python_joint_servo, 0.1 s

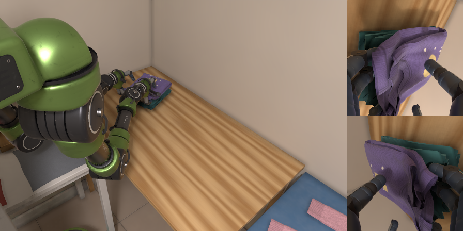R joints -29 20 78 -60 -21 -116, 736 70 82, 71 19 -68, -68 -6 -73, 57, tips 0 -36 146, 12 40 146, -12 35 147. L joints -4 8 95 -21 -17 -155, 723 192 82, 73 -2 -68, 68 9 73, 57, tips 0 37 145, 12 -41 146, -12 -35 147. Torso joints 568. Base. Camera -144 -590 819, 67 40 -63, 54 -84 5
right.servo_j([-0.499, 0.352, 1.360, -1.051, -0.366, -2.021])
right.gripper.move(0.057)
right.move_thumb(0.000, -0.036, 0.146)
right.move_index(0.012, 0.040, 0.146)
right.move_middle(-0.012, 0.035, 0.147)
left.servo_j([-0.070, 0.136, 1.662, -0.370, -0.299, -2.701])
left.gripper.move(0.057)
left.move_thumb(0.000, 0.037, 0.145)
left.move_index(0.012, -0.041, 0.146)
left.move_middle(-0.012, -0.035, 0.147)
torso.move(0.568)
base.move(0.000, 0.000, 0.000)

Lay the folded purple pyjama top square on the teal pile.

right.servo_j([-0.505, 0.331, 1.399, -1.025, -0.380, -2.050])
right.gripper.move(0.065)
right.move_thumb(0.000, -0.040, 0.146)
right.move_index(0.012, 0.046, 0.146)
right.move_middle(-0.012, 0.039, 0.147)
left.servo_j([-0.074, 0.116, 1.694, -0.369, -0.312, -2.701])
left.gripper.move(0.066)
left.move_thumb(0.000, 0.040, 0.145)
left.move_index(0.012, -0.048, 0.146)
left.move_middle(-0.012, -0.039, 0.147)
